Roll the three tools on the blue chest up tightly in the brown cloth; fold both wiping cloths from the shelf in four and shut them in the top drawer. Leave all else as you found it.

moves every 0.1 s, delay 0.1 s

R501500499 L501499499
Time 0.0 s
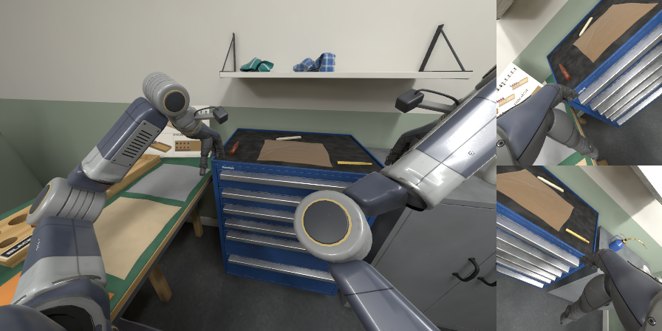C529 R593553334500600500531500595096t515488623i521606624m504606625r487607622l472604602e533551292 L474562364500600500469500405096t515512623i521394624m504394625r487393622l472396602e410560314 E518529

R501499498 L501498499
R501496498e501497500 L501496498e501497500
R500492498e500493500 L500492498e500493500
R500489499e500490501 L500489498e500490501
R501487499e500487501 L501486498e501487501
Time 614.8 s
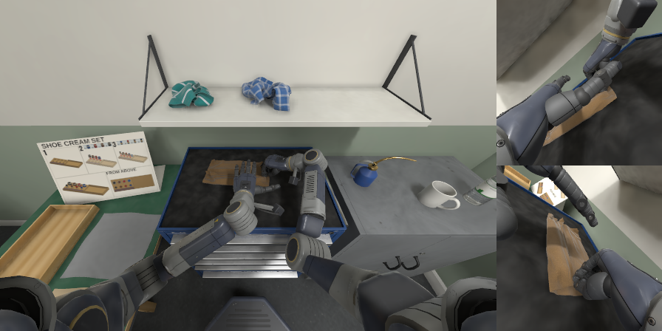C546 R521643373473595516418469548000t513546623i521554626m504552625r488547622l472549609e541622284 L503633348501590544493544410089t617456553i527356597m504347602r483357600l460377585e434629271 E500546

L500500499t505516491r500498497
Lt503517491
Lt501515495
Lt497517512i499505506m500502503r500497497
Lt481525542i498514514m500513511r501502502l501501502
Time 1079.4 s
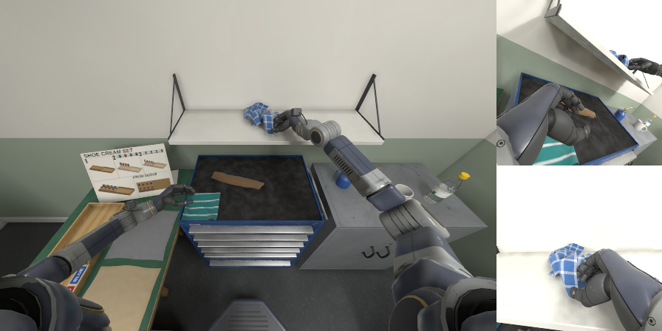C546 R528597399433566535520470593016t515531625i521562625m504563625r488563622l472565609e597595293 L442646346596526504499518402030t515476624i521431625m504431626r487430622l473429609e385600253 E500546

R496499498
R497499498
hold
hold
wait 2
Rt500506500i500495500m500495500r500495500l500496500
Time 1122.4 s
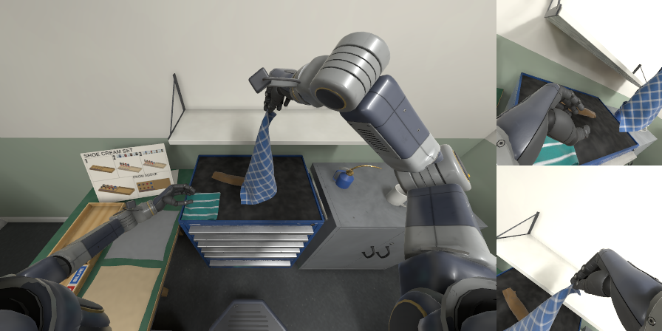C546 R515552353482589541484456588000t513545625i522549625m504551627r487547622l472549609e593564305 L442645346597526504500518402030t515476624i521431625m504431626r487430622l473429609e385600253 E500546

hold
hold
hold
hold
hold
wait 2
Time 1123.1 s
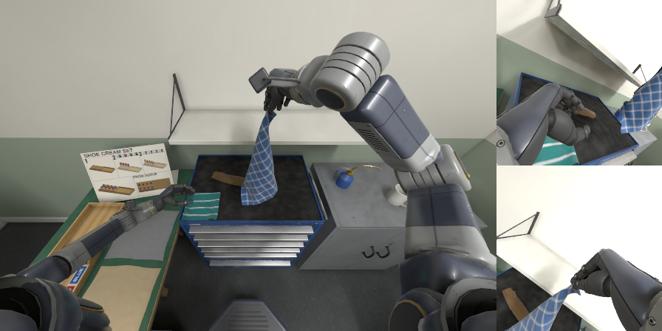C546 R515552353482589541484456588000t513545625i522549625m504551627r487547622l472549609e593564305 L442645346597526504500518402030t515476624i521431625m504431626r487430622l473429609e385600253 E500546

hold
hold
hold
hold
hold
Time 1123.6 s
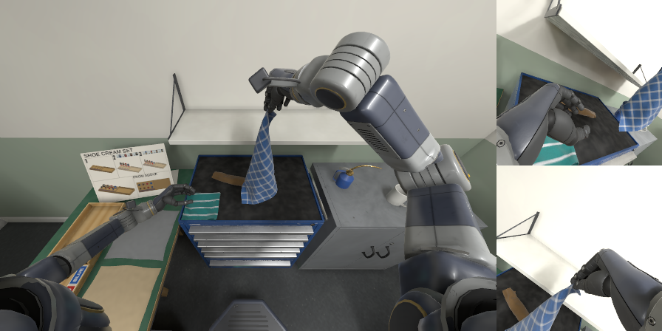C546 R515552353482589541484456588000t513545625i522549625m504551627r487547622l472549609e593564305 L442645346597526504500518402030t515476624i521431625m504431626r487430622l473429609e385600253 E500546

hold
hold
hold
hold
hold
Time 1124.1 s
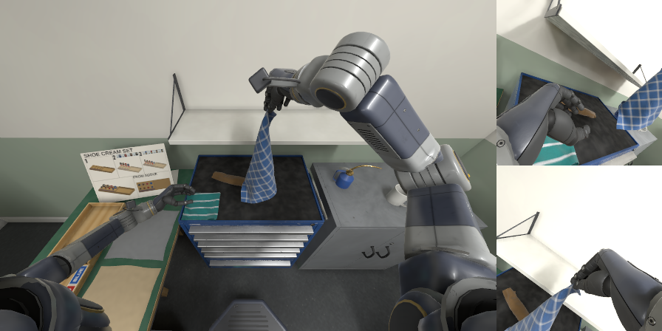C546 R515552353482589541484456588000t513545625i522549625m504551627r487547622l472549609e593564305 L442645346597526504500518402030t515476624i521431625m504431626r487430622l473429609e385600253 E500546

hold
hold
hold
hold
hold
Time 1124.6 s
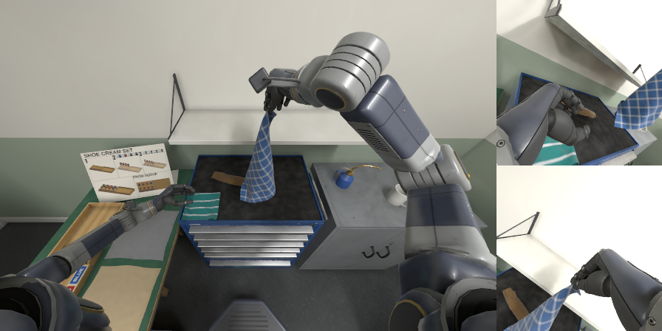C546 R515552353482589541484456588000t513545625i522549625m504551627r487547622l472549609e593564305 L442645346597526504500518402030t515476624i521431625m504431626r487430622l473429609e385600253 E500546

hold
L501499498499500499500t500502500i500498500m500498500r500498500l500497500
R501499498 L502499497498500498500
R501498496 L503500497497500496500l500498500
R500497495 L504501496496500494500
R500496495 L506501494494500492500
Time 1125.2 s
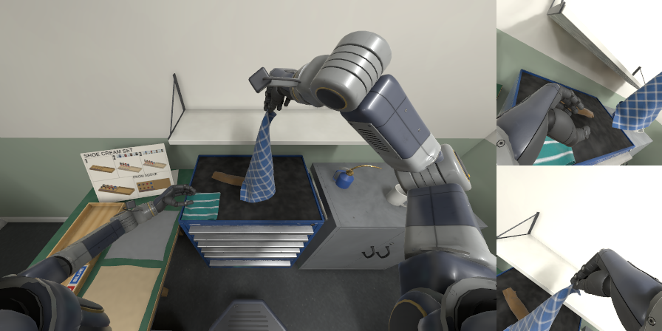C546 R515552352482589541484456588000t513545625i522549625m504551627r487547622l472549609e593563306 L443646345598520503500513401034t515478624i521429626m504429626r487428622l473426609e386601253 E500546

R500495494 L507501494493499491500
R500495493 L509501493492499490500
R500495493 L511502492491500488500
R500495492 L511502493490500488500
R500494492 L512502494490500488500
